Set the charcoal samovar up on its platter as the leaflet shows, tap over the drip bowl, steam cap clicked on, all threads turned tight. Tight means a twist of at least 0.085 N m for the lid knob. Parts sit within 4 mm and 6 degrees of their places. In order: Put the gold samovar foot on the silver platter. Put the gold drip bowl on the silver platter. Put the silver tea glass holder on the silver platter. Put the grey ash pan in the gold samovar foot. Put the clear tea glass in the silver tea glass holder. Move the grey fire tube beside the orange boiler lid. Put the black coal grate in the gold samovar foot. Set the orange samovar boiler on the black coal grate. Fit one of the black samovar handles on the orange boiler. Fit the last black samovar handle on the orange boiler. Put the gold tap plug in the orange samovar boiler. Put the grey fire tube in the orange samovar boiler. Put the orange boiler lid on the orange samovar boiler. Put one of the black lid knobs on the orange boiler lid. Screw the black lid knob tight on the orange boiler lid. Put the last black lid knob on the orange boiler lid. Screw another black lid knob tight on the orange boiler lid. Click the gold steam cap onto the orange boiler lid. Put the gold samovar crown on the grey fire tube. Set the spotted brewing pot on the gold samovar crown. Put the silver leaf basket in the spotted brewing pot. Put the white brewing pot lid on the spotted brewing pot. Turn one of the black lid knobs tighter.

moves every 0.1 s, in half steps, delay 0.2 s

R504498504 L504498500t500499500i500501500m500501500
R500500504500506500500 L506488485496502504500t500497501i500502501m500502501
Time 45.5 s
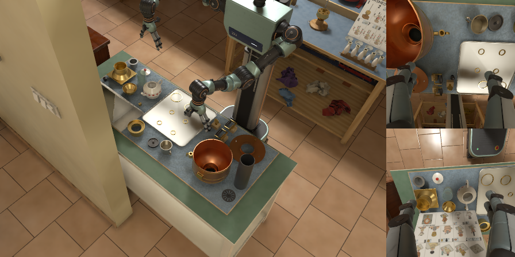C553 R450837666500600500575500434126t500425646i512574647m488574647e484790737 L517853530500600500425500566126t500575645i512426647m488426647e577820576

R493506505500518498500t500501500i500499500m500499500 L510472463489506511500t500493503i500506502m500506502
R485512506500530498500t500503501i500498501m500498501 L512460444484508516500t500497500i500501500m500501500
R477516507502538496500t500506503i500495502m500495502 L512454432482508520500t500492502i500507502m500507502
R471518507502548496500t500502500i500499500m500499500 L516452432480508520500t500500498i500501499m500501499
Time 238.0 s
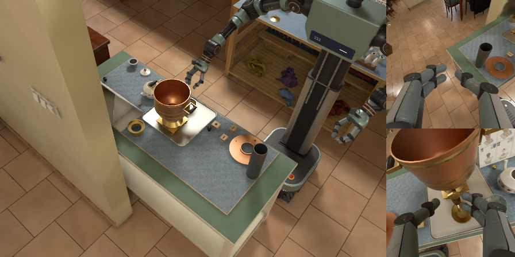C553 R513857602455570445436518575041t500470645i512529647m488529646e593783683 L663799468433565463472524593015t500517646i512484647m488485647e772794509

R562490412500464504500t500497500i500503500
R564488412500464504500t500496500i500504500m500505500
R563488416502464504500t500497500
R563488414502462504500t500495500i500505500m500505500
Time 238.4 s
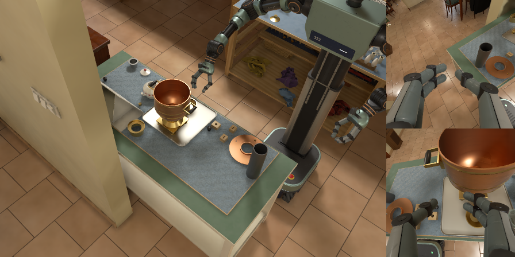C553 R525854585468570436419515556050t500466646i512533646m488532646e596792678 L663799467433565463472524593015t500517646i512484647m488485647e772794509

R563490414500462504500
R563488414500464504500t500495500i500505500m500504500
R561488416500464504500t500497500m500503500
R563488414500464504500t500496500i500504500m500505500
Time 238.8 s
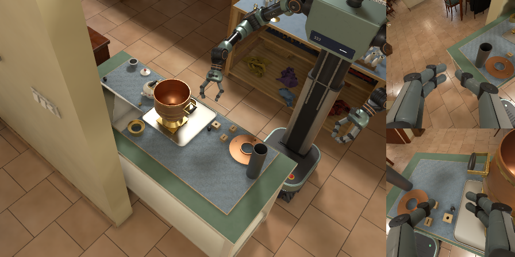C553 R539852566485570430406511532059t500461646i512537646m488537646e600804664 L663799467433565463472524593015t500517646i512484647m488485647e772794509

R562490412500464504500i500503500
R560490412500464504500t500496500i500505500m500505500
R561490414500464504500
R561488416498464504500t500495500i500505500m500504500
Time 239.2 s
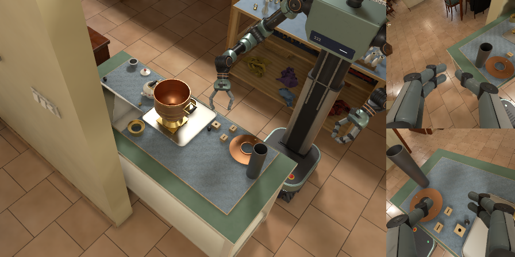C553 R551850549500570429401508509067t500457646i512541647m488542646e603812650 L663799467433565463472524593015t500517646i512484647m488485647e772794509

R561488416498464504500
R561490416498464504500t500495500i500504500m500504500
R561490414498464504500t500497500
R561490414500466504500t500496500i500504500m500505500
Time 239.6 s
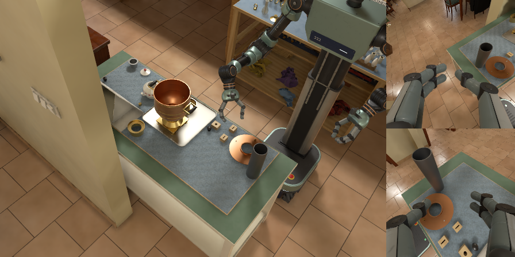C553 R566848527519570431403504478077t500452646i512547647m488546646e609816623 L663799467433565463472524593015t500517646i512484647m488485647e772794509

R559488417500466504500
R552490428498470504500t500497500i500504500m500504500
R543490441498476502500m500502500
R528494465500484502500
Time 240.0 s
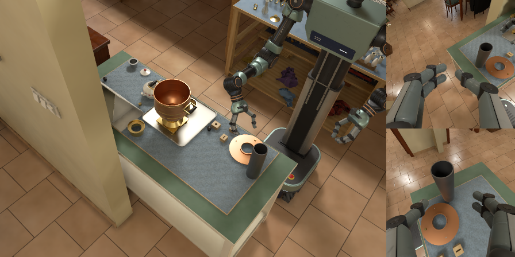C553 R580846508534570438412502453085t500448646i512550647m488551646e613811602 L663799467433565463472524593015t500517646i512484647m488485647e772794509

R513494486
R502496500498498500500
R500498504
hold
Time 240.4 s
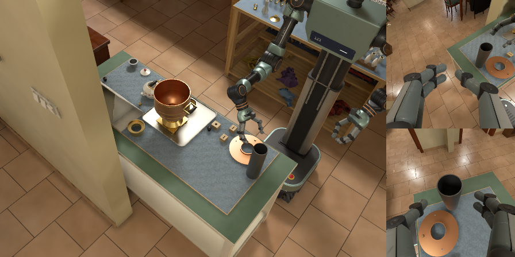C553 R585845501540571442417500444088t500447646i512552647m488552646e613809597 L663799467433565463472524593015t500517646i512484647m488485647e772794509

hold
R509516489
R519536474
R524544467
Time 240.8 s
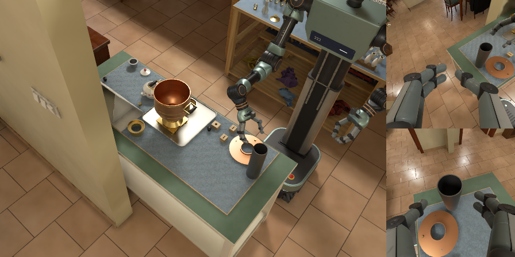C553 R585846501540570441417500444088t500447646i512552647m488552646e613809596 L663799467433565463472524593015t500517646i512484647m488485647e772794509

R524542467
R523536471
R519532476
R514524482
